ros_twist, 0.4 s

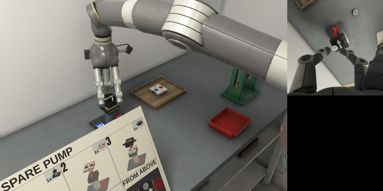R 742 -224 164, 0 0 -100, -52 86 0, 28, tips 0 -26 176, 30 124 157, 0 24 178, -30 124 157. Base. Camera 346 670 803, 22 -79 -57, -96 -29 3

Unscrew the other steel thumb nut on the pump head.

twist: {linear: {x: 0.000, y: -0.002, z: -0.033}, angular: {x: 0.00, y: 0.00, z: 0.00}}
gripper: {position: 0.028}
thumb: {thumb_x: 0.000, thumb_y: 0.000, thumb_z: 0.000}
index: {index_x: 0.000, index_y: 0.000, index_z: 0.000}
middle: {middle_x: 0.000, middle_y: 0.000, middle_z: 0.000}
ring: {ring_x: 0.000, ring_y: 0.000, ring_z: 0.000}
cmd_vel: {linear: {x: 0.000, y: 0.000}, angular: {z: 0.000}}
